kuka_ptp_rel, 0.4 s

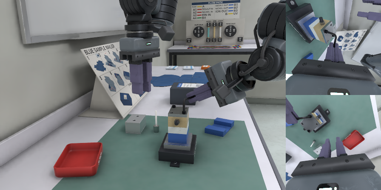R joints 23 3 -22 79 47 -104 82, 535 -191 192, 0 0 -100, 95 -33 0, 21. L joints 59 3 -99 35 -50 51 -80, 462 -73 157, -38 -79 -48, -21 -43 88, 5. Torso joints 621. Camera 1101 21 340, -90 -33 -27, -34 94 -4

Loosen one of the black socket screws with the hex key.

R: PTP_REL {A1 0.00, A2 -0.07, A3 0.03, A4 -0.07, A5 0.00, A6 0.08, A7 -0.01}
L: PTP_REL {A1 -11.61, A2 12.23, A3 19.90, A4 22.36, A5 4.93, A6 -24.64, A7 8.47}
L: GRIP(0.4)
